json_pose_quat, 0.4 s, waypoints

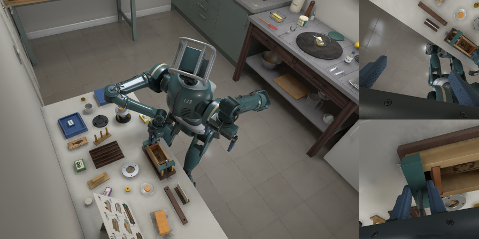R 284 -50 100, 25 -9 -97, 33 94 0, 27. L 326 373 550, 0 0 -100, 0 -100 0, 110. Base. Camera 981 613 1449, -53 -37 -76, -64 76 9
{"right": {"position": [0.284, -0.050, 0.100], "rotation": [0.130, 0.166, 0.977, -0.022], "gripper": 0.027}, "left": {"position": [0.326, 0.373, 0.550], "rotation": [0.000, -1.000, -0.001, 0.000], "gripper": 0.110}, "base": [0.000, 0.000, 0.000]}

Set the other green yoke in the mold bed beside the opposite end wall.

{"right": {"position": [0.285, -0.050, 0.099], "gripper": 0.042}}
